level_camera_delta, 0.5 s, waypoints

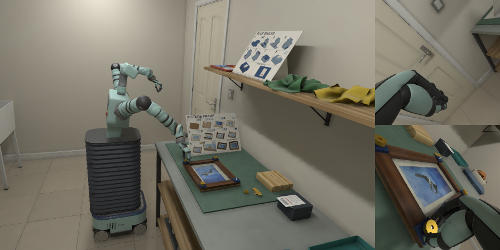R 28 737 1448, -1 100 0, 59 0 -81, 22, tips 14 21 105, 20 57 105, 5 55 104. L -252 480 2338, 1 100 0, -96 1 -27, 0, tips 12 -36 104, 20 -41 105, 6 -43 105. Base. Camera 1635, 2 33 95, 100 -5 0

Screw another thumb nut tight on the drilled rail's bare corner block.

R499502500501389500504t500498500i500502500m500502500 L499499498500500500500t500497499i499502500m500502499 B500500500
